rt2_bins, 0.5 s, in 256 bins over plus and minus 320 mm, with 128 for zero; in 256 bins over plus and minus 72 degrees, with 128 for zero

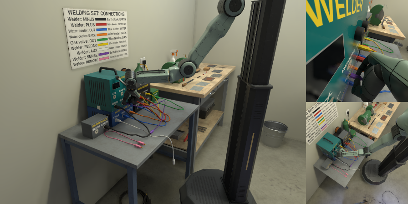R 695 -59 932, 44 -2 -90, -47 -86 -21, 1, tips 21 41 128, 24 68 130, 8 54 75, -14 51 68. Base. Camera 450 1273 1480, 4 -93 -37, -100 -4 0

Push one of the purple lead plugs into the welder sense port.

0 130 127 128 128 128 128 255 128 128 128 128 128 128 128 128 128 128 128 128 128 128 128
